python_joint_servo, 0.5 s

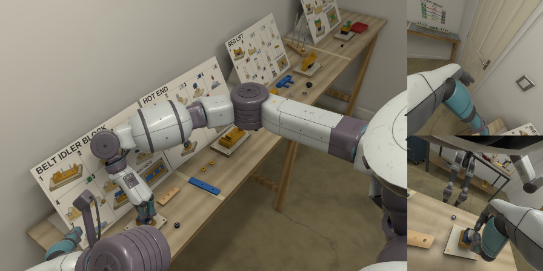R joints 112 20 -91 65 120 -98 -109, 757 -29 87, 0 -2 -100, -90 43 -1, 0, tips 23 45 132, 27 69 134, 9 54 87. L joints 77 50 -11 129 41 -110 116, 697 344 424, 66 -44 -61, -42 -89 19, 119, tips 21 14 152, 30 -130 154, 6 -130 154. Torso joints 423. Base. Camera 294 543 1017, 31 -69 -65, -91 -41 0
right.servo_j([1.961, 0.349, -1.592, 1.131, 2.100, -1.705, -1.896])
right.gripper.move(0.000)
right.move_thumb(0.023, 0.045, 0.132)
right.move_index(0.027, 0.069, 0.134)
right.move_middle(0.009, 0.054, 0.087)
left.servo_j([1.350, 0.879, -0.190, 2.245, 0.719, -1.922, 2.026])
left.gripper.move(0.119)
left.move_thumb(0.021, 0.014, 0.152)
left.move_index(0.030, -0.130, 0.154)
left.move_middle(0.006, -0.130, 0.154)
torso.move(0.423)
base.move(0.000, 0.000, 0.000)

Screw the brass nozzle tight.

right.servo_j([1.936, 0.616, -1.576, 1.487, 1.976, -1.052, -0.931])
right.move_thumb(0.024, 0.046, 0.131)
right.move_index(0.027, 0.068, 0.134)
right.move_middle(0.009, 0.054, 0.086)
left.servo_j([1.348, 0.879, -0.191, 2.244, 0.717, -1.921, 2.026])
